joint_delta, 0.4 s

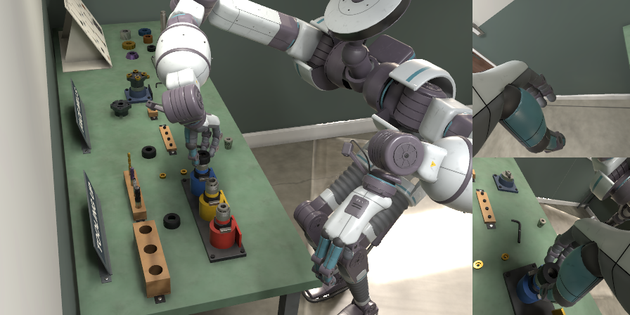R joints 153 18 -116 90 -43 105 35, 656 -37 955, 0 0 -100, -89 -46 0, 37, tips 21 28 153, 34 85 155, 9 86 154. L joints 142 86 -84 114 73 -83 44, 661 531 1035, 0 1 -100, -95 -31 0, 62, tips 21 -17 154, 34 -99 155, 9 -99 155. Torso joints 278. Camera 1293 1104 1851, -45 -69 -57, -85 53 4

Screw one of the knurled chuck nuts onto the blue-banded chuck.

R507533498537492496502501t500499500i500501500m500501500 L501500501502500498501501t500501500i500500500m500500500
